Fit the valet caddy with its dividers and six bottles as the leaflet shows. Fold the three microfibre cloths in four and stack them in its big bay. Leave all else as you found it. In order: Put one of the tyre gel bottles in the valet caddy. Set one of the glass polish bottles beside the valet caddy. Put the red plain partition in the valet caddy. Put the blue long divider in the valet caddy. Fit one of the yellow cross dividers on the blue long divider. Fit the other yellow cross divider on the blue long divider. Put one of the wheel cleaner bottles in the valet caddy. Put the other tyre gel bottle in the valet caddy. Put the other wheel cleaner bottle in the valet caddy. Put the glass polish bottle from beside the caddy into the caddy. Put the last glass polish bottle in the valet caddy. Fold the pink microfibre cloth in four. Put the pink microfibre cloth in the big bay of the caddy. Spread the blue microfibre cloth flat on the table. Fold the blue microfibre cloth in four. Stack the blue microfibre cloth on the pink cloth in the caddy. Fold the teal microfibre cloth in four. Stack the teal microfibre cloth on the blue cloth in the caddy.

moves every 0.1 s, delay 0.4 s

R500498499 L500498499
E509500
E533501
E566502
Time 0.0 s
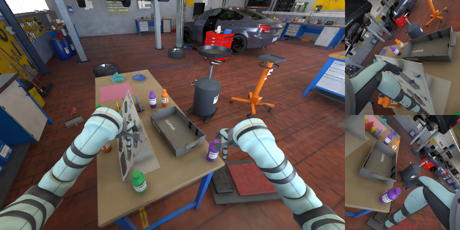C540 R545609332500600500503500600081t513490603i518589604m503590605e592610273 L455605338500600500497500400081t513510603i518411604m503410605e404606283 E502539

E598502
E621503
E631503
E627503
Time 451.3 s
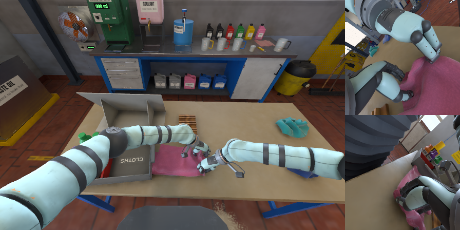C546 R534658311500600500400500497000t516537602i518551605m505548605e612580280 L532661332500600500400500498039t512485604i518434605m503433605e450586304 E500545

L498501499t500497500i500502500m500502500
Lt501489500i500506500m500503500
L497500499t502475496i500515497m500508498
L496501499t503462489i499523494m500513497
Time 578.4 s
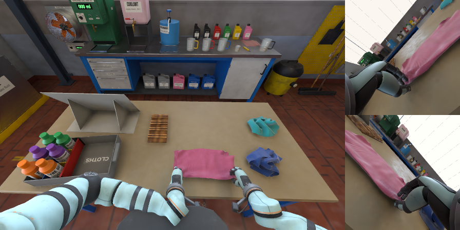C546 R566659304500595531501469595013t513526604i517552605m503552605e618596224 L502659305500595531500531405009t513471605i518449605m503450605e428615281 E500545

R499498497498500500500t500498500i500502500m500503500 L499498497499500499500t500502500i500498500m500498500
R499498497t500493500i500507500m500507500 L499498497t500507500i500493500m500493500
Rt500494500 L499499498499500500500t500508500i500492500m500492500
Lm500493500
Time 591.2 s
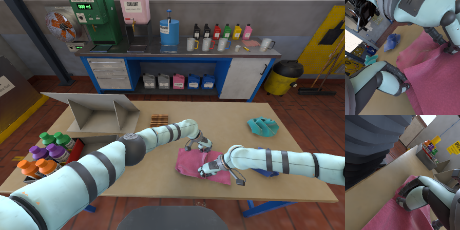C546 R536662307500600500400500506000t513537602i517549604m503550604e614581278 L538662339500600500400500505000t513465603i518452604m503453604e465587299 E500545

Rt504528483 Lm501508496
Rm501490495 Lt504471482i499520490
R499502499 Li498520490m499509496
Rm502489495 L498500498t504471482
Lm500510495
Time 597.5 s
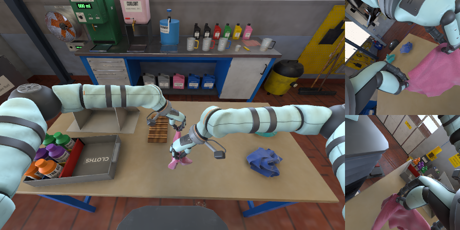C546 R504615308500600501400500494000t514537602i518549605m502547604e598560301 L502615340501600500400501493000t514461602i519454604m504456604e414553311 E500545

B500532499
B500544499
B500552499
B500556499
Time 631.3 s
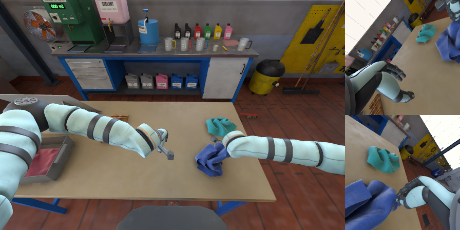C546 R565641329500600499569500572000t514538603i518547605m504542603e613576281 L486621323500600500474500403039t512487605i518435605m503435605e407561307 E500545

R494473505500488500500
R495473505500488500500
R494473505500488500500
R495473505500488500500
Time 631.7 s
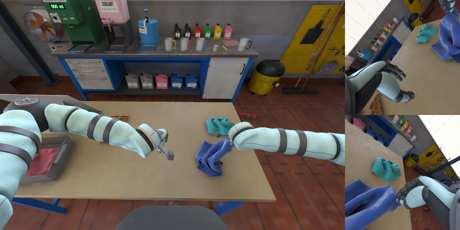C546 R563629332500600499555501583000t514538603i518546605m504542603e616568282 L486622323500600500474500403039t512487605i518435605m503435605e407561307 E500545

R495472505500488500500
R495473505500487500500
R496473506501487500500
R496473506500487500500
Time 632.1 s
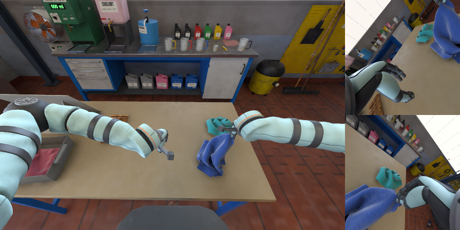C546 R561616335501600499537501593000t513538603i518546605m503542603e618559280 L486622323500600500474500403039t512487605i518435605m503435605e407561307 E500545

R496473505500488500500t505531480
R496476505500489501500
R497479504500490501500
R498484502500492500500
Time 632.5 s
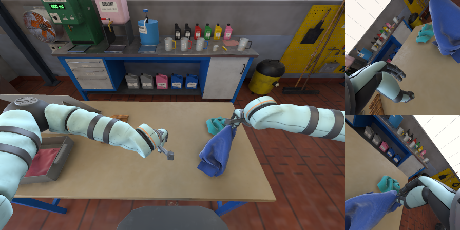C546 R559606338501600500520500598000t513538603i518546605m503542603e620554279 L486622323500600500474500403039t512487605i518435605m503435605e407561307 E500545

R498488501500495500500
R498493501
R499497500500499500500
hold
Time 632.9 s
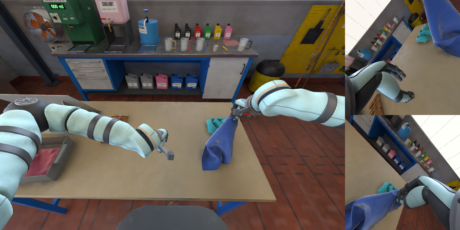C546 R558597340500600499504501600000t513538603i518546605m503542603e621549277 L486622323500600500474500403039t512487605i518435605m503435605e407561307 E500545

R499499498
hold
hold
hold
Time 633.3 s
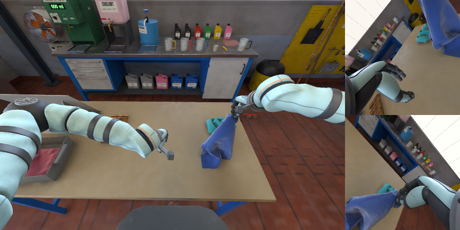C546 R558595341500600499500501600000t513538603i518546605m503542603e621548277 L486622323500600500474500403039t512487605i518435605m503435605e407561307 E500545

hold
hold
hold
hold
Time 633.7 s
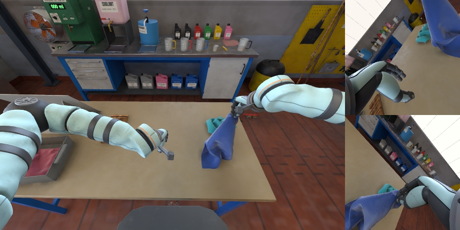C546 R558595340500600499500501600000t513538603i518546605m503542603e621548277 L486622323500600500474500403039t512487605i518435605m503435605e407561307 E500545

hold
hold
hold
hold
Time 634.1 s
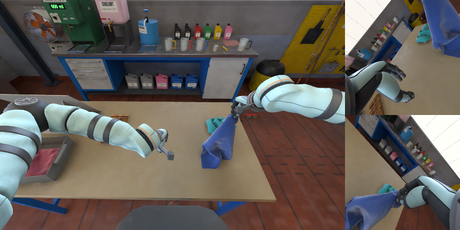C546 R558595340500600499500501600000t513538603i518546605m503542603e621548277 L486622323500600500474500403039t512487605i518435605m503435605e407561307 E500545

hold
hold
hold
hold
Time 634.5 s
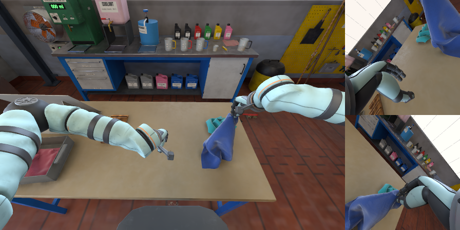C546 R558595340500600499500501600000t513538603i518546605m503542603e621548277 L486622323500600500474500403039t512487605i518435605m503435605e407561307 E500545

hold
hold
hold
hold
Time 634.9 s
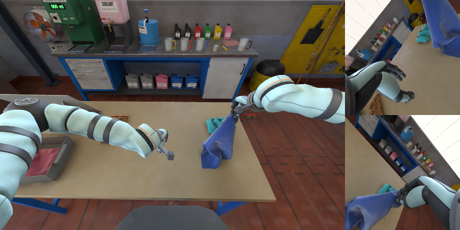C546 R558595340500600499500501600000t513538603i518546605m503542603e621548277 L486622323500600500474500403039t512487605i518435605m503435605e407561307 E500545

hold
hold
hold
hold
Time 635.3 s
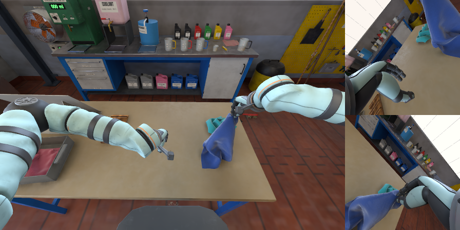C546 R558595340500600499500501600000t513538603i518546605m503542603e621548277 L486622323500600500474500403039t512487605i518435605m503435605e407561307 E500545

hold
hold
hold
hold
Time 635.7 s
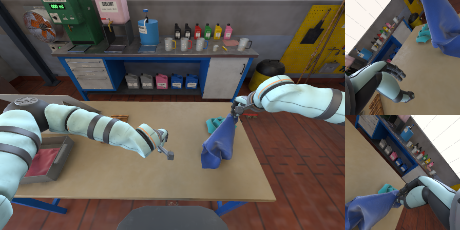C546 R558595340500600499500501600000t513538603i518546605m503542603e621548277 L486622323500600500474500403039t512487605i518435605m503435605e407561307 E500545

hold
hold
hold
hold
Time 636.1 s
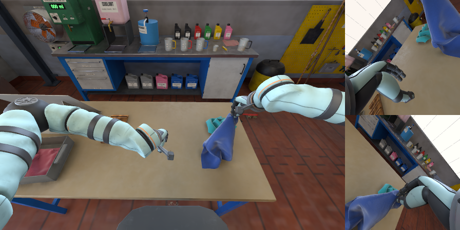C546 R558595340500600499500501600000t513538603i518546605m503542603e621548277 L486622323500600500474500403039t512487605i518435605m503435605e407561307 E500545

hold
hold
hold
hold
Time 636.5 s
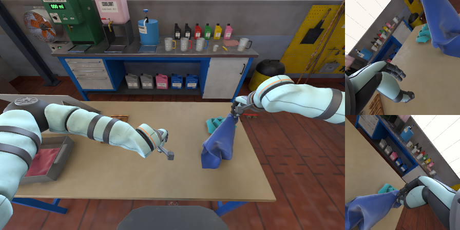C546 R558595340500600499500501600000t513538603i518546605m503542603e621548277 L486622323500600500474500403039t512487605i518435605m503435605e407561307 E500545

hold
hold
hold
hold
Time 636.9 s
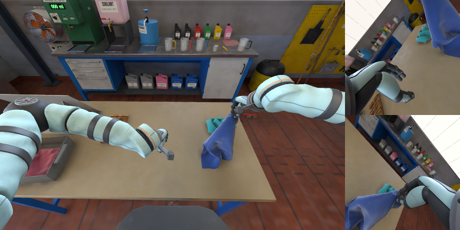C546 R558595340500600499500501600000t513538603i518546605m503542603e621548277 L486622323500600500474500403039t512487605i518435605m503435605e407561307 E500545

hold
hold
hold
hold
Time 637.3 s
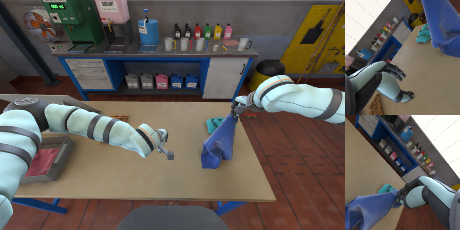C546 R558595340500600499500501600000t513538603i518546605m503542603e621548277 L486622323500600500474500403039t512487605i518435605m503435605e407561307 E500545

hold
hold
hold
hold
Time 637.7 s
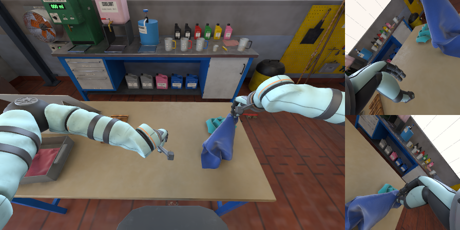C546 R558595340500600499500501600000t513538603i518546605m503542603e621548277 L486622323500600500474500403039t512487605i518435605m503435605e407561307 E500545

hold
R497491499500496500500
R494483500500492500500
R493477501501490500500
R492472501501488500500
R491469501500486500500
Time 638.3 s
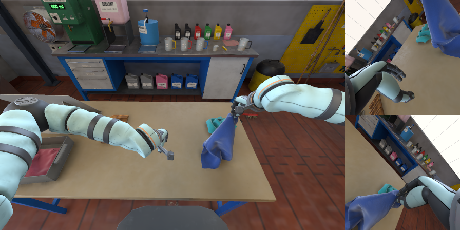C546 R558594340500600499499501600000t513538603i518546605m503542603e621548277 L486622323500600500474500403039t512487605i518435605m503435605e407561307 E500545

R490469502500485501500
R490472502500484501500
R490476501500484500500
R491480501501485500500
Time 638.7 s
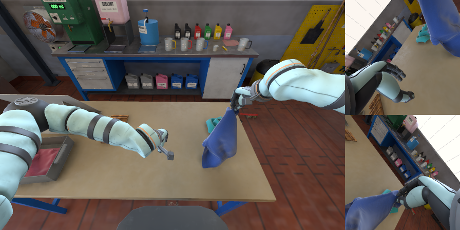C546 R554582341501600500479500598000t513538603i518546605m503543604e621543277 L486622323500600500474500403039t512487605i518435605m503435605e407561307 E500545

R491485500500485500500
R491487500500485500500
R492489500500485500500
R492490500500485500500
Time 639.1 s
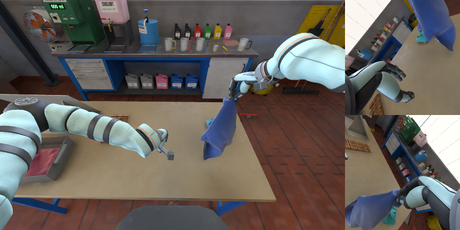C546 R550572343500600500457500590000t513538603i518546605m503543604e619541278 L486622323500600500474500403039t512487605i518435605m503435605e407561307 E500545

R491490500500485500500
R491491500500485500500
R492492500500485500500
R492493500500485500500
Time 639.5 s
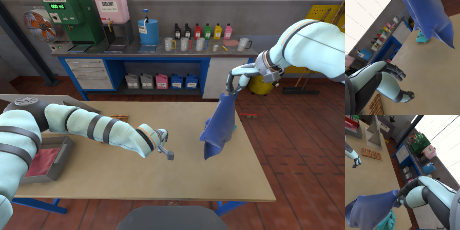C546 R547567343500600500437500578000t513539603i518546605m503543604e618541281 L486622323500600500474500403039t512487605i518435605m503435605e407561307 E500545

R492494500500485500500
R491494500500485500500
R491493500500485500500
R492493500501485500500
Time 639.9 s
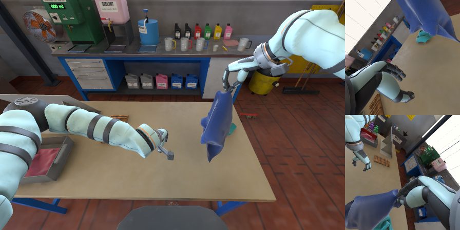C546 R544564344500600500421500561000t513539603i518545605m503543604e615543285 L486622323500600500474500403039t512487605i518435605m503435605e407561307 E500545

R492494500501485500500
R491494500500485500500
R492493500500485500500
R493494500500486500500
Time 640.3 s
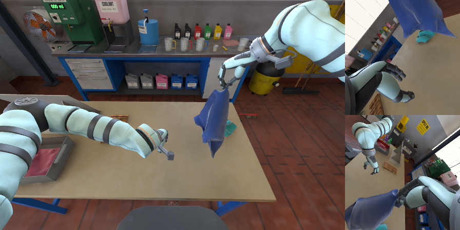C546 R540562344500600500410500543000t512539603i518545605m503543604e612544289 L486622323500600500474500403039t512487605i518435605m503435605e407561307 E500545

R493495499500488500500
R494496499500491500500
R496496499500494500500
R498497499500497500500
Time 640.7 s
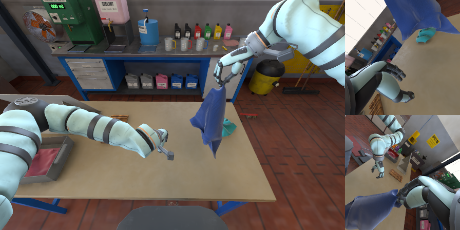C546 R537560345500600500402500521000t512539603i518545605m503543604e608545293 L486622323500600500474500403039t512487605i518435605m503435605e407561307 E500545

hold
hold
hold
hold
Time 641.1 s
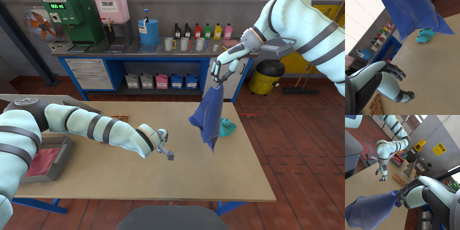C546 R535559345500600500400500509000t512539603i518545604m503543604e604544296 L486622323500600500474500403039t512487605i518435605m503435605e407561307 E500545

hold
hold
hold
hold
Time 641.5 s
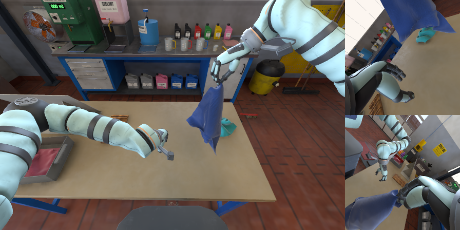C546 R535559345500600500400500509000t512539603i518545604m503543604e604544297 L486622323500600500474500403039t512487605i518435605m503435605e407561307 E500545

hold
hold
hold
hold
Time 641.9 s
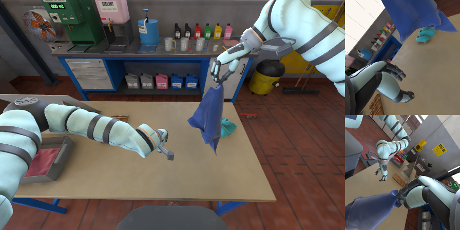C546 R535559345500600500400500509000t512539603i518545604m503543604e604544297 L486622323500600500474500403039t512487605i518435605m503435605e407561307 E500545

hold
hold
hold
hold
